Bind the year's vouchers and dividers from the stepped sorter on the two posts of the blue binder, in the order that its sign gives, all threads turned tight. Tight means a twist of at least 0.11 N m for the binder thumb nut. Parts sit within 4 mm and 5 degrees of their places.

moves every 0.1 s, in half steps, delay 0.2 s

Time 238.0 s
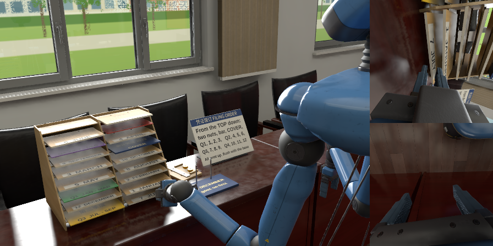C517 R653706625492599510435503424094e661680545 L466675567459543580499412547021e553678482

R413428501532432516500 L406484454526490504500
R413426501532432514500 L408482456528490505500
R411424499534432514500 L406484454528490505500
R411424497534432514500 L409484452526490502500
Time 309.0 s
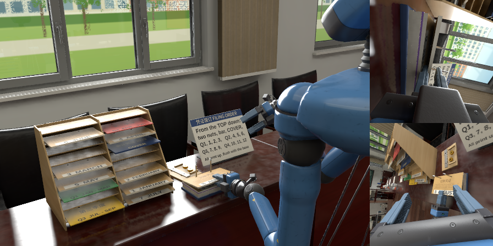C517 R560625619414551500541569559094e633661581 L527676602445512583493401510018e572681476

hold
L509498485
L519498473
L524496464
L522492457500500500509
L493490448498502500500
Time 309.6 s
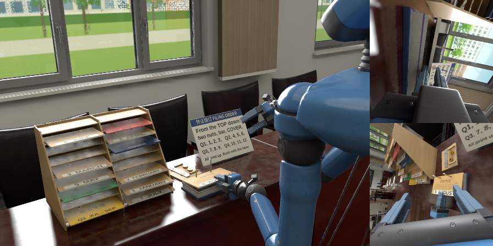C517 R560625619414551500541569559094e633661581 L530676597445512583493401510017e573681470

L457490440496502499500
L431490440496502499500
L414492443496500499500
L405496449498498502500
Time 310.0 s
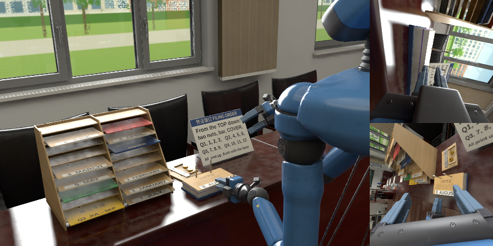C517 R560625619414551500541569559094e633661581 L525674586446514583493401513021e576680461

L402498457
L398500466500498500500
L397500472502498500500
L396504478502498500500
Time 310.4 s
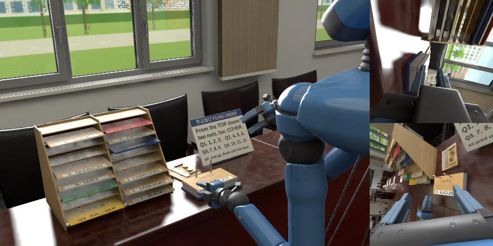C517 R560625619414551500541569559094e633661581 L504673576446515583493401514027e579680463

L396506480504500501500
L401506483504502501500
L411504487504502501500
L433504491
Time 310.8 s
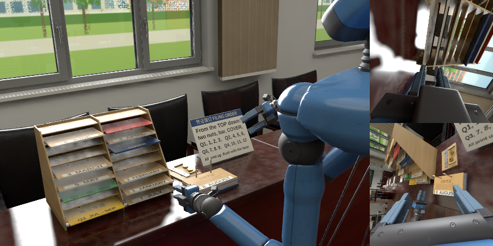C517 R560625619414551500541569559094e633661581 L480674571445513583494401511027e571681473

L455502492502500500500
L478500496
hold
hold
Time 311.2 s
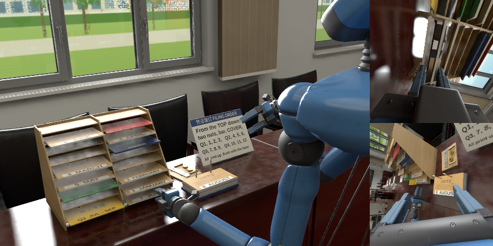C517 R560625619414551500541569559094e633661581 L466675569446511584494401509027e564680477

hold
hold
hold
L502500502
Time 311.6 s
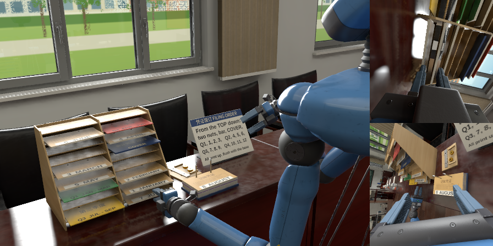C517 R560625619414551500541569559094e633661581 L466675569446511583494401509027e564680477

hold
hold
hold
L495512507
L489522516
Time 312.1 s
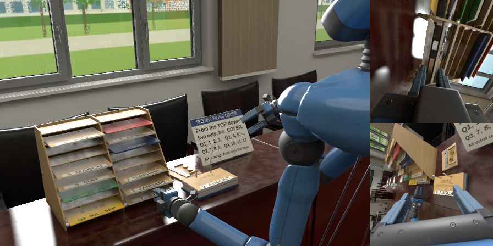C517 R560625619414551500541569559094e633661581 L467675569446511583494401509027e564680477

L486524524500502502500
L483520526
L481512527
L483504528
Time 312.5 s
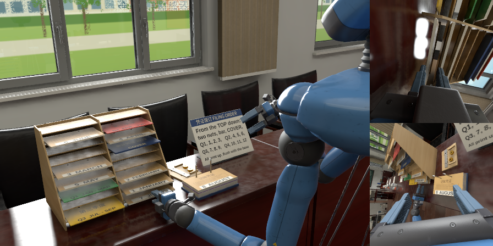C517 R560625619414551500541569559094e633661581 L464680574447511584495401509027e560680480

L486500524
L486498520502500500494
L492494513506500503500
L497492504507500505500
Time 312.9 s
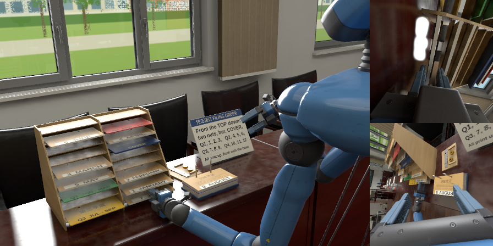C517 R560625619414551500541569559094e633661581 L460680580447510584495400508027e556678484

L500494498506500503500
L500498498
hold
L500498500500500500480
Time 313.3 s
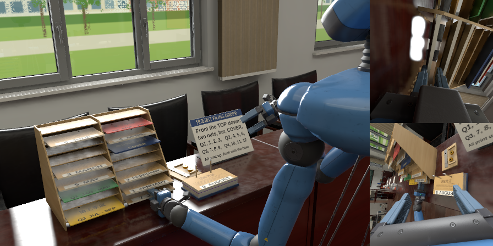C517 R560625619414551500541569559094e633661581 L460680580447506584497400505021e556678484

hold
hold
hold
hold
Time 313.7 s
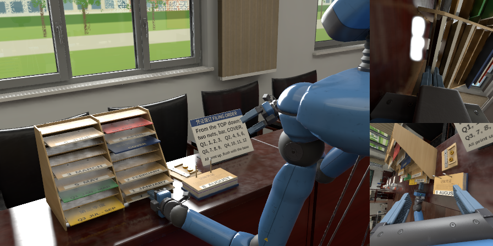C517 R560625619414551500541569559094e633661581 L460680580447506584497400505005e556678484

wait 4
L500498498
hold
hold
hold
L508496487
L519494475
L529496458
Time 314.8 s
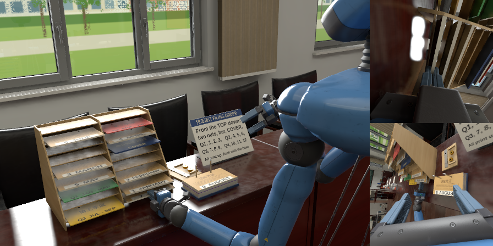C517 R560625619414551500541569559094e633661581 L460679579447506584497400505005e556679483

L538496446
L548498433
L551498428
L548498433502500502500
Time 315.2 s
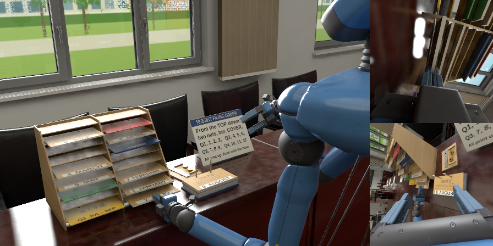C517 R560625619414551500541569559094e633661581 L468679567447506584497400505005e567681475

L544496447
L548486470
L557472498500502500500
L569458524502502500500
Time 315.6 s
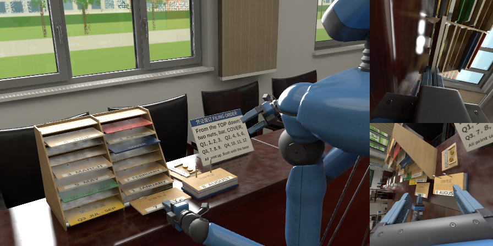C517 R560625619414551500541569559094e633661581 L481677556446506584497400505005e580681467

L578448542504502503500
L578446556504504503500
L572450565506504503500
L567456568506504503500
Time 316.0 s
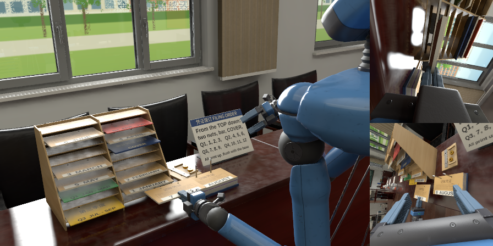C517 R560625619414551500541569559094e633661581 L495668564448504585498400504005e584680461

L565462570504506501500
L563466574504504501500
L560470575
L560476577
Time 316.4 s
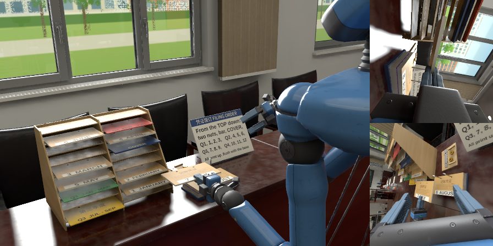C517 R560625619414551500541569559094e633661581 L510659579450501587500400500005e578680462

L560480579500496502500
L556490575500492502500
L546498561502490500500
L528510537
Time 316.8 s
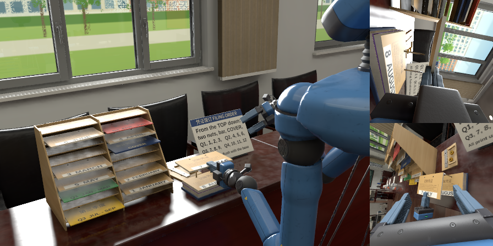C517 R560625619414551500542569559094e633661581 L523655597447500585500400501005e572681473

L512520514500498500500
L502516502
hold
hold
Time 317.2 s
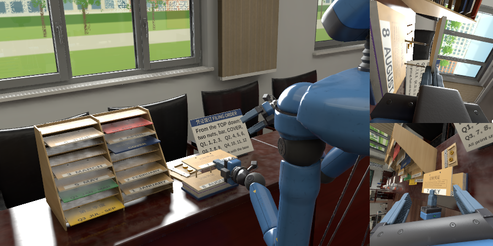C517 R560625619414551500541569559094e633661581 L527658602445500583500400500005e572681477

hold
L500508498
L502516498
L502520500502500500500
L500522500
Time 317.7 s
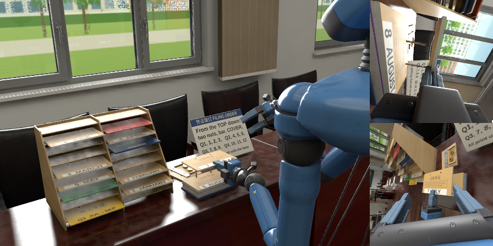C517 R560625619414551500541569559094e633661581 L527660602445500583500400500005e572681477

L500534500
L500544500
L500542500492500497500
L500534500487500492500
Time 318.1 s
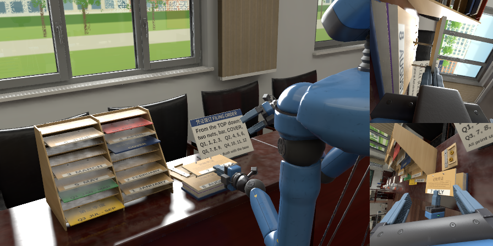C517 R560625619414551500541569559094e633661581 L527667602445500583500400500005e572681475

L500524500488500490500
L500518500489500492500
hold
hold
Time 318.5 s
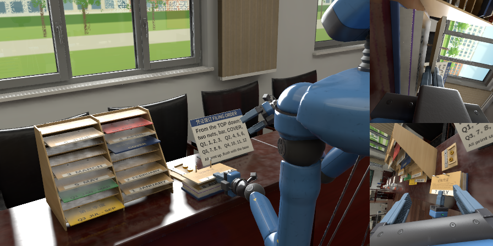C517 R560625619414551500541569559094e633661581 L527674602445510583494400508005e572681476

hold
L500500500500500500512
hold
hold
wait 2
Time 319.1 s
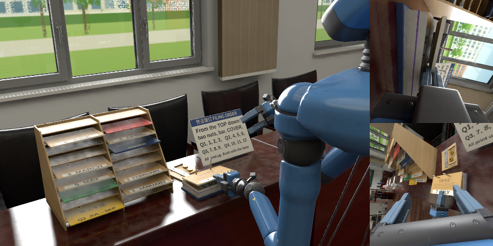C517 R560625619414551500541569559094e633661581 L527675602445512583494401510015e572681476

hold
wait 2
L508498487
L517498472
L522498465
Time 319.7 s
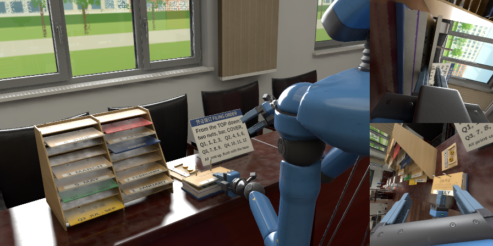C517 R560625619414551500541569559094e633661581 L528675601445512583494401510018e572681475

L521494461500500500509
L498492451498500500500
L467492442496502497500
L439494439496500497500
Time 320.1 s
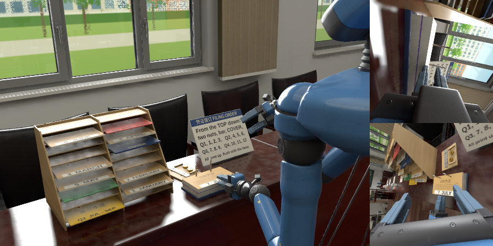C517 R560625619414551500541569559094e633661581 L531674592445513583493401511017e574681466

L421496442496498497500
L412498446
L409498450498496500500
L407500452498494500500
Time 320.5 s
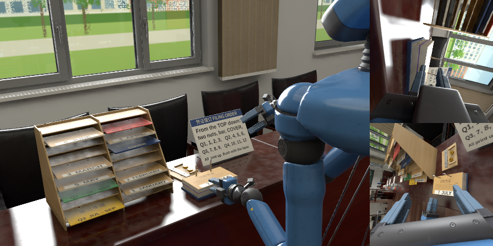C517 R560625619414551500541569559094e633661581 L517673580446516582491401513027e578680459

L406500456500494500500
L406500456500496500500
L406502456500496500500
L404502457
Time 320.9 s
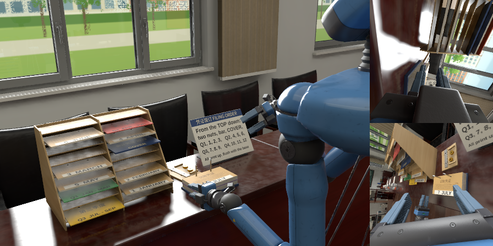C517 R560625619414551500541569559094e633661581 L493673569443516580490401513027e579680464

L406504458500498500500
L406502458
L406502458502498500500
L408502458502500502500
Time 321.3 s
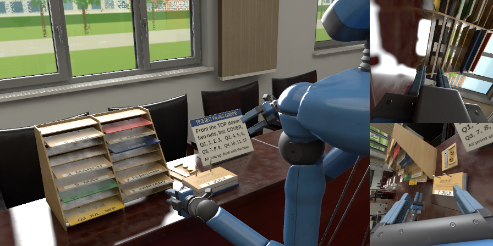C517 R560625619414551500541569559094e633661581 L472673559441516579490401513027e572681472

L408502458502502502500
L406502458
L406502458502500502500
L408502456504502503500
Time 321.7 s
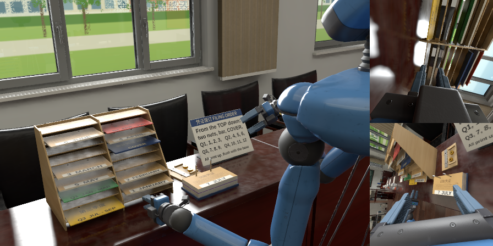C517 R560625619414551500541569559094e633661581 L453674551442514580492401511027e558680476

L410504456
L414502459502502500500
L421500462502502502500
L440500472
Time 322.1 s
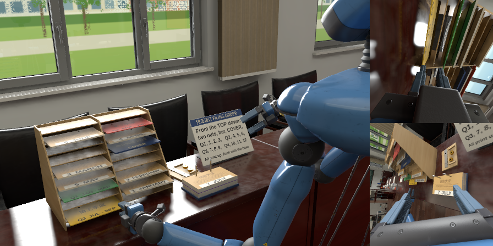C517 R560625619414551500541569559094e633661581 L430675541443511582493401509027e541675477

L463500481500500500500
L481500491
hold
hold
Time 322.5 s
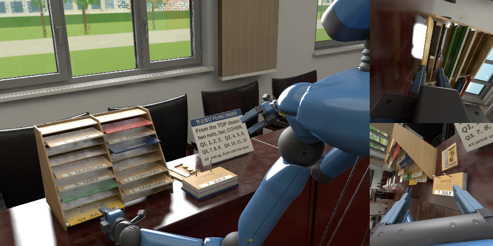C517 R560625619414551500541569559094e633661581 L420675536444510582494400508027e532671477

hold
hold
L494510511
L488522520
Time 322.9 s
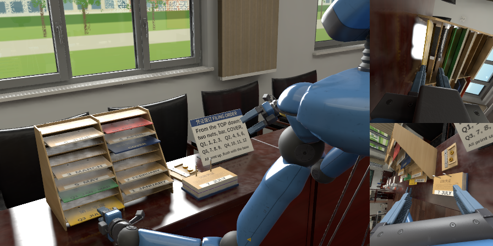C517 R560625619414551500541569559094e633661581 L420675536444510582494401508027e532671477

L485524526
L483522530
L480512531
L481506529
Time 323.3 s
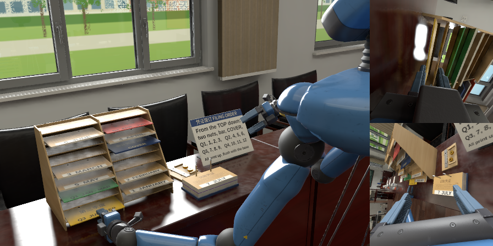C517 R560625619414551500541569559094e633661581 L417680542444510582494401508027e529669479

L482500523
L486498520500502500494
L492494513504502503500
L497492504507500505500
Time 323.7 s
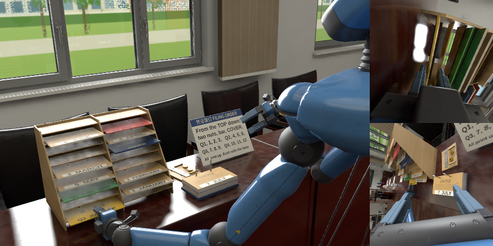C517 R560625619414551500541569559094e633661581 L413680548444509583495400508027e523665482

hold
L500498498504500503500
hold
L500498500500500500480
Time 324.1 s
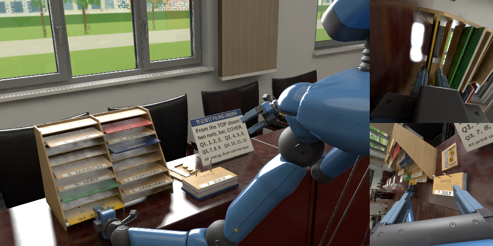C517 R560625619414551500541569559094e633661581 L413680548444505583497400504021e523665482

hold
hold
hold
hold
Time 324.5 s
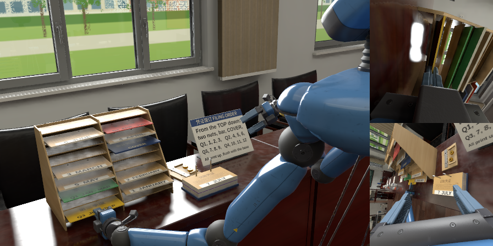C517 R560625619414551500541569559094e633661581 L413680548444505583497400505002e523665482

hold
L508498487
L517496474
L527496462
L537498451
L543498438
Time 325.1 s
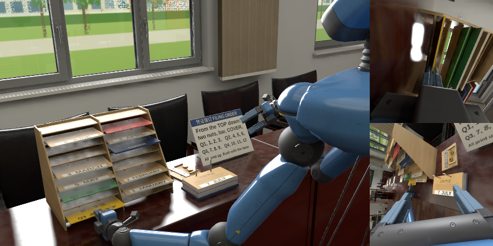C517 R560625619414551500541569559094e633661581 L415679544444505583497400505002e527668480

L548498431
L546498435
L542498446
L544492467502500500500
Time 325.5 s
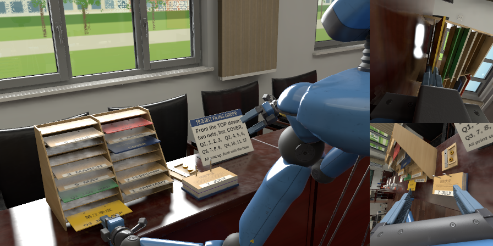C517 R560625619414551500541569559094e633661581 L425679530444506583497400505002e539674474

L552486491502498500500
L568478520502498500500
L578472540504500501500
L583468551504500501500
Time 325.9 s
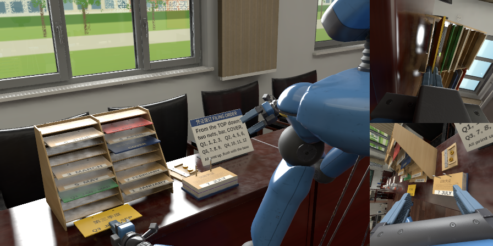C517 R560625619414551500542569559094e633661581 L438676526443505582497400504002e551678473

L582468555504500499500
L579468558
L577470562
L576472564502502500500
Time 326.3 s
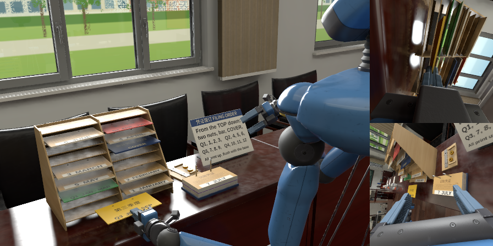C517 R560625619414551500541569559094e633661581 L454670536443504582496400502002e567681472

L574472565
L574472567
L574474567502502502500
L574476567502504502500
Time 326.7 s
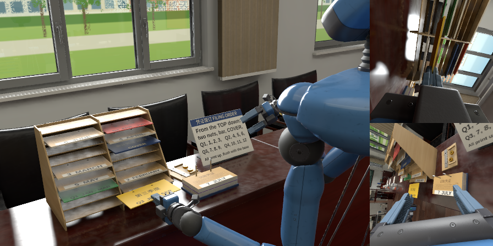C517 R560625619414551500541569559094e633661581 L471664551443503582496400501002e576681470

L573478569
L575478570500504500500
L575478570500506502500
L573482569
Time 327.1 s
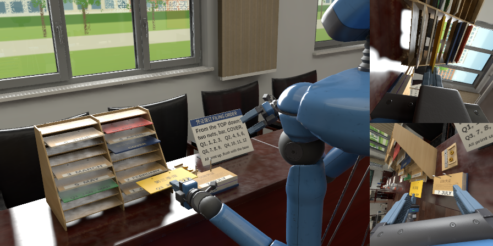C517 R560625619414551500541569559094e633661581 L488659566444502583497400501002e578681466

L573482571502504502500
L575484570
L575488570
L573492569500500502500
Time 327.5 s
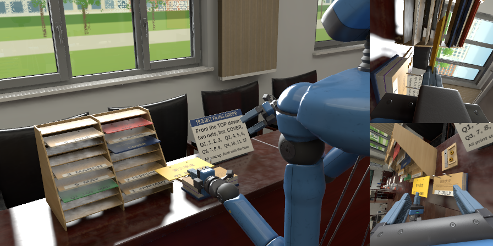C517 R560625619414551500541569559094e633661581 L505655582447501585498400500002e575681468

L572498567500498502500
L565506560500496502500
L555514548502496502500
L532520528
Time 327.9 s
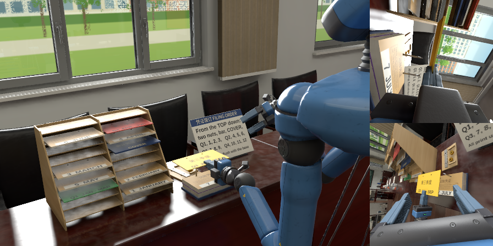C517 R560625619414551500542569559094e633661581 L523654598445501584500400501002e572681476

L510522510500498500500
L502516500
L500506498500500500500
hold
